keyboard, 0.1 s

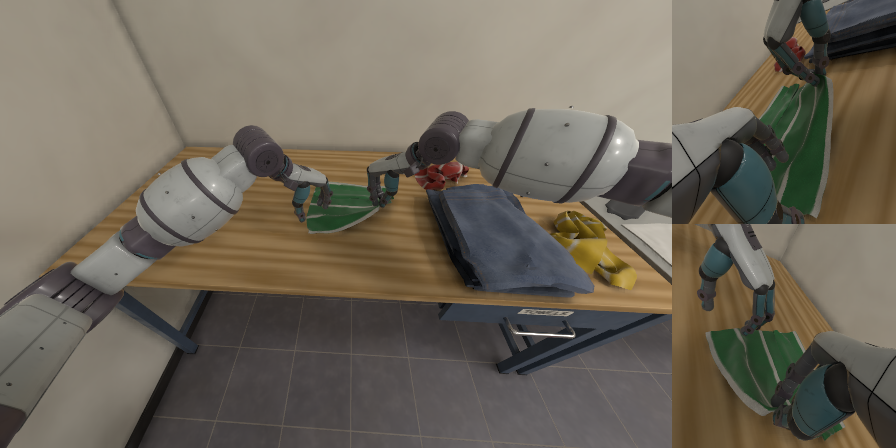R 130 424 526, 0 100 0, -67 0 75, 0, tips 21 46 153, 32 63 155, 5 58 153. L -69 448 510, 0 100 -1, -68 -1 -73, 65, tips 21 -15 153, 30 -101 155, 6 -100 155. Base. Head 5 45. Camera 1326, 0 71 71, 100 0 0

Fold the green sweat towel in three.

L> f3 s1
